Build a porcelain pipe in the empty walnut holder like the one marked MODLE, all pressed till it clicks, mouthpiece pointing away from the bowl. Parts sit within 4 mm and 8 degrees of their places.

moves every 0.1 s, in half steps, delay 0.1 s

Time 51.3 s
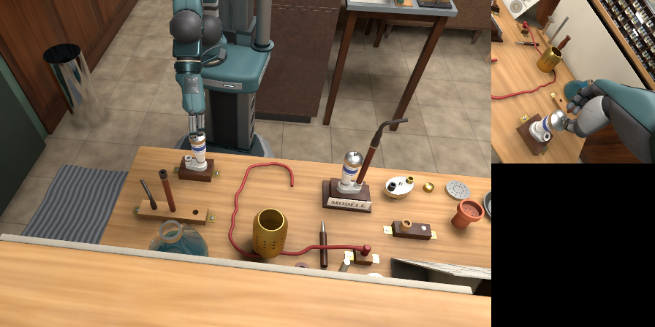C550 R471659412490599498516499401012t516537621i523564624m506564623e466578525

R468488414493478522500
R466498408490474525500
R464500409491474527500i500501500
R464502409491474527500
R469520420492478523500
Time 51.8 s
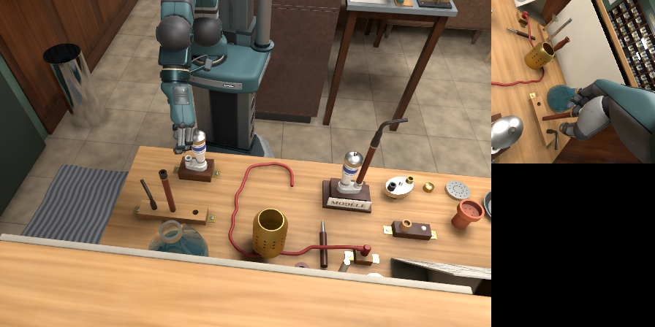C550 R461654388470594487537499407031t515524624i524570625m506570625e465583504

R475540437492484518500
R484556463494490511500
R492562486
R500554500
R501542502
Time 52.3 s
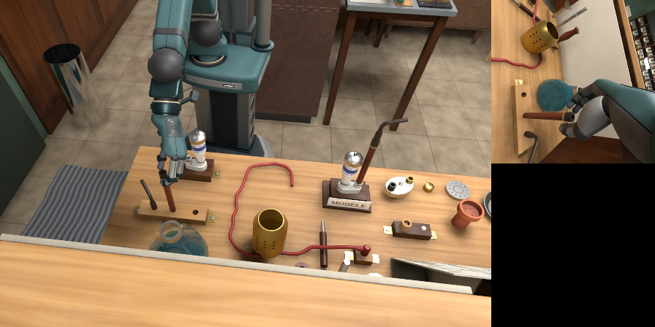C550 R456664377461590480547500412032t515524624i524570625m506570625e464587495

R500526500
hold
hold
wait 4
Rt500511501i498491501m498489501
Rt500512501
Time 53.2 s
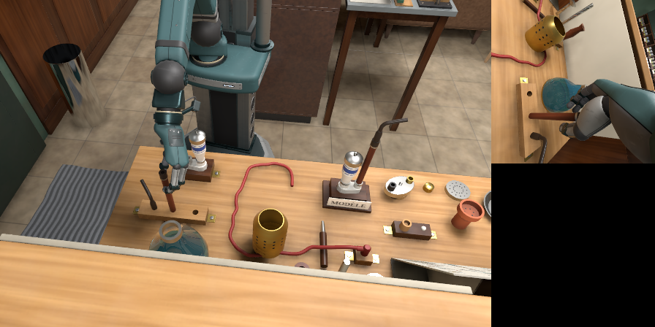C550 R457670377461590479547500412031t515524624i523570625m506570625e464588493

Rt500510500i498490500m498490500
Ri499494499
Rt500502499
Rt500503499i499496499
Rt500505498i499494498
Rt500506498i499493497
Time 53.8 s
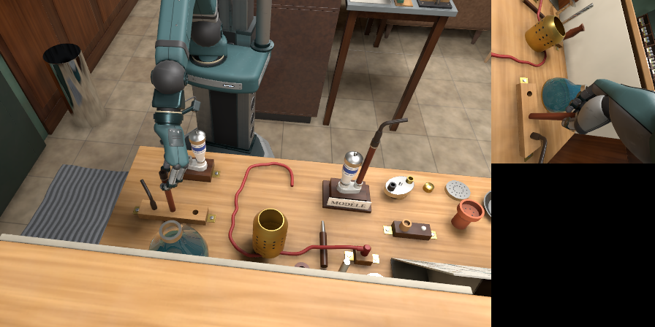C550 R457670377461590479547500412011t515534625i521560626m504559626e464588493

Rt500507498i500492497m501498500
Rt500508498m501498499
Rt501509498m501496498
hold
hold
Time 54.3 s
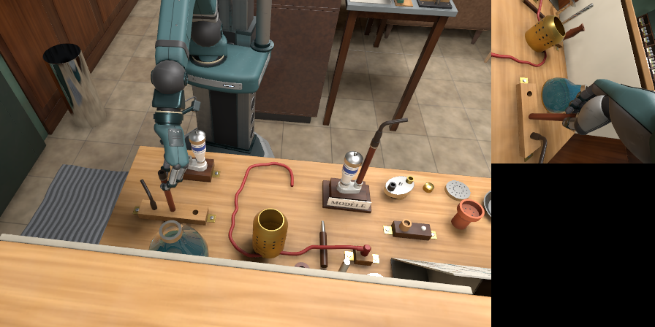C550 R457670377461590479547500412008t514535624i521556625m504559626e464588493

Rt501501500i500503502m499499500
Ri500505502m499498499
Rt502502500i499505502m499497499
Rt501504499m500496498
Rt501505499i500499499m501495498
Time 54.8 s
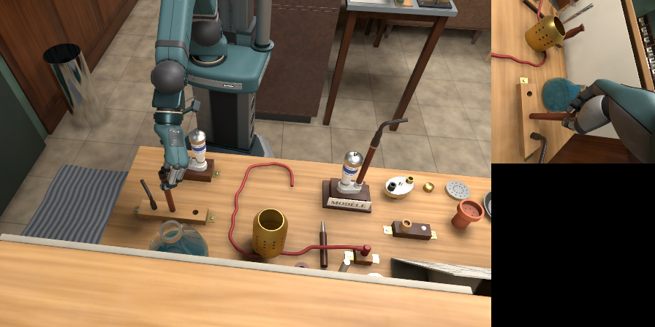C550 R457670377461590479547500412011t516534625i521561627m503559626e464588493

Rt499505498i500497498
Rt499500500i500497499m501500500
Ri500500501m499500500
Rt500499500i499503501m499501500
Rt500498500i499505501m499503500
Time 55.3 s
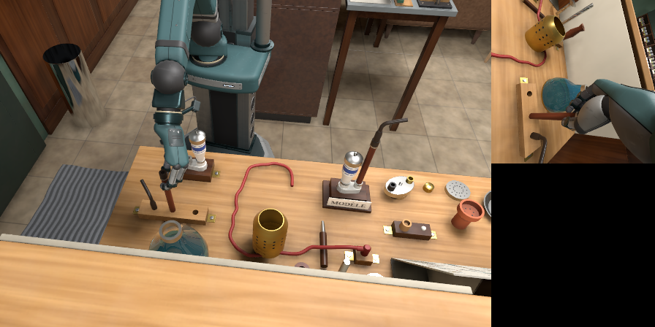C550 R457670377461590479547500412011t516534625i521560626m504559625e464588493

Rt500495500i499507500m499505500
Rt500489500i501510499m501512500
Ri503507499m502509500
Rt499494500i503503499m503506500
hold
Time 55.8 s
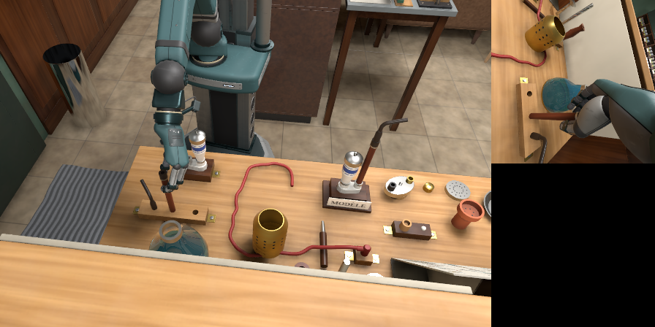C550 R457670377461590479547500412031t516524625i522571626m504570625e464588493

hold
Ri501500500m501500500
Ri501500500
Rt500507500i498495500m498495500
Rt500512499i498490500m498488500
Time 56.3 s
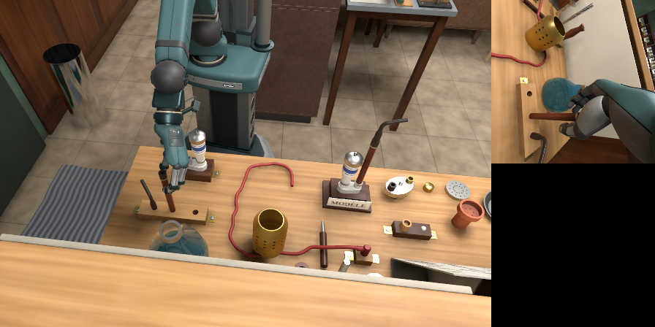C550 R457670377461590479547500412032t515523625i523571626m506570625e464588493

Ri498490500
Ri499492500
Rt500503500
Rt500503500m500498499
Rt500505500i500497499m500497499
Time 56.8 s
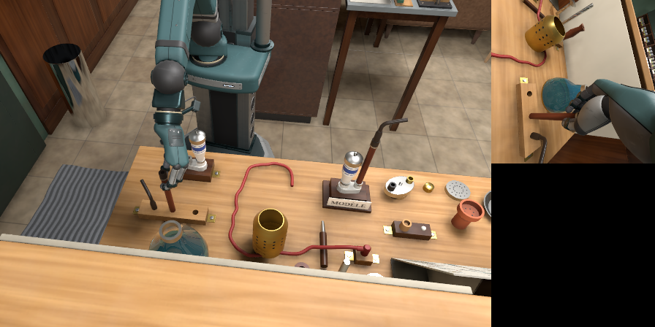C550 R457670377461590479547500412011t515534624i521560626m504559626e464588493

Rt500506500i500496498
Rt500507499i500495497m500496498
Rt500508498i500495497
Rt501508497
hold
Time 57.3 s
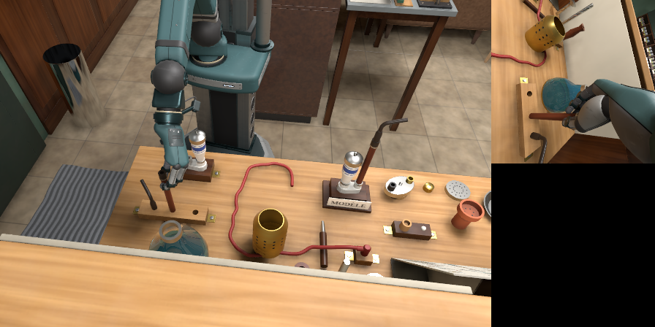C550 R457670377461590479547500412008t515535625i521557624m504559625e464588493

hold
hold
hold
hold
R500486500
R500472500
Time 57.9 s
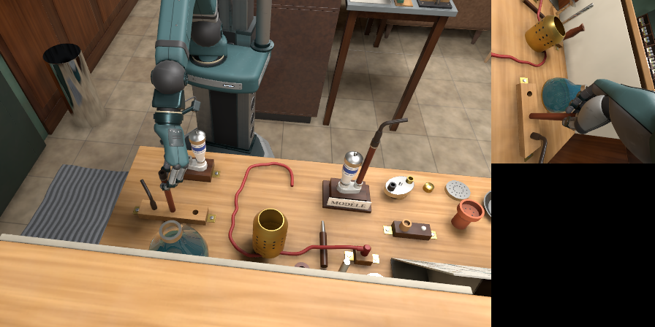C550 R457670377461590480547500412008t515535625i521557624m504559625e464588493

R500466500
R500470500
R498482501
R498492501
hold
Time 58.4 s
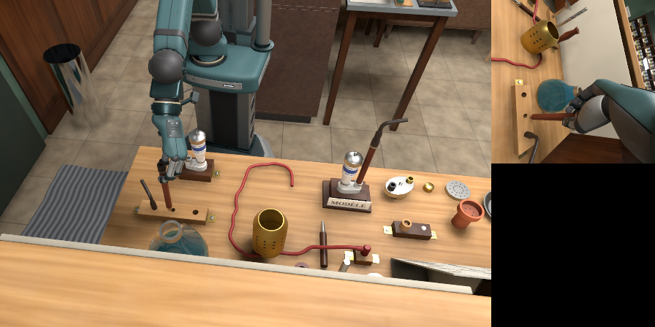C550 R456663377461590479547500412008t515535625i521557624m504558625e464586496

hold
R503494518
R506486538502500499500
R511478556
R512476564502500499500
R513474578504500499500
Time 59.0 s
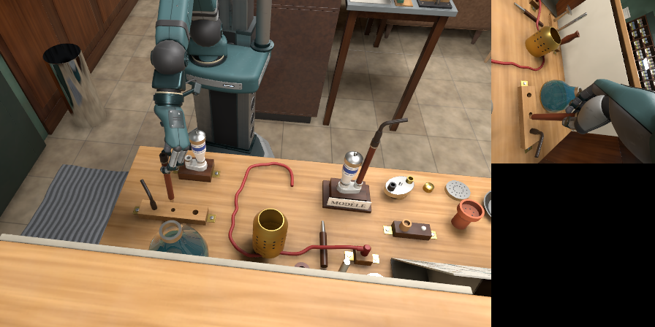C550 R458661384462590480547500412008t515535625i521557624m504558625e464584502

R514470587504500499500
R514470587504498499500
R515474582
R513480572504500499500
R510486558504500499500
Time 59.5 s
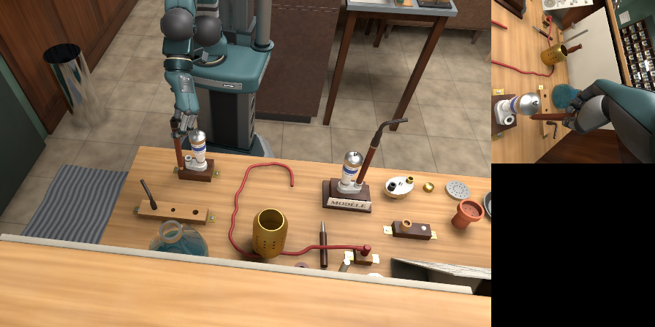C550 R462653407463591481548501412008t515535625i521557624m504558625e465578527

R506500536
R503514518
R503514507502500499500
R501504502
hold
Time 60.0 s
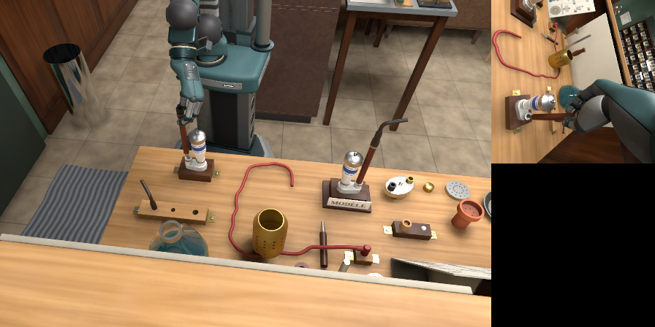C550 R463654414464591482548502412008t515535625i521557624m504558625e465578532

hold
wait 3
R503502503
R506504504
R504504505
R501506502
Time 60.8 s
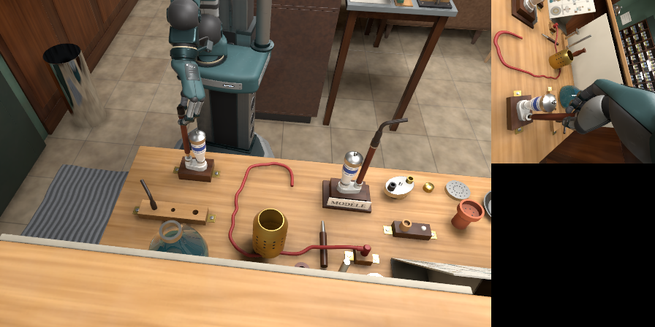C550 R464654415464592482548502413008t515535625i521557624m504558625e465578532

R499506498
R499506496
R499506496
R499506498
R499508498
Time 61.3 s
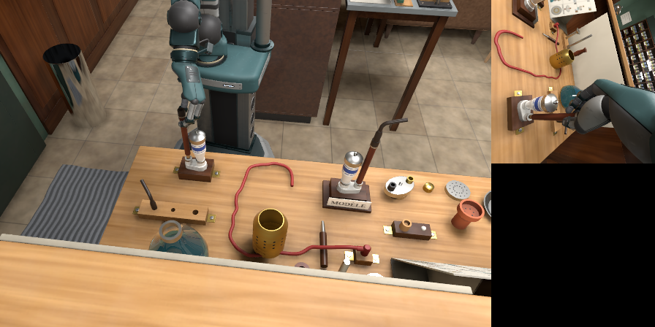C550 R464656414464592482548502413008t515535625i521557624m504558625e465578531

R499508498
hold
hold
hold
R501506502i502502501m502498499
R501510502t501515495i501499499m502495497
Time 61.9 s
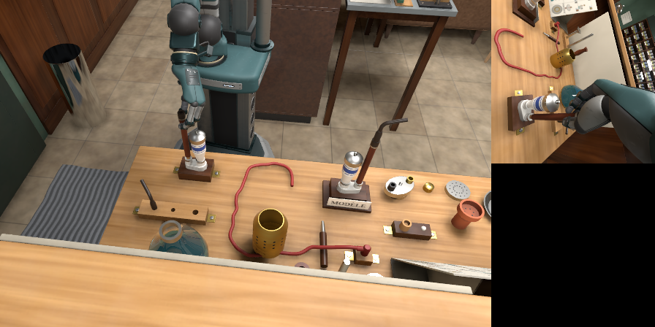C550 R464657414464592482548502412008t515535625i521557624m504558625e465578530

R501510502t502520493i500495498m502492496
R500510500t501518494
R500510500m500490496
R500508500
R500510500t501517493i499493498m499489495
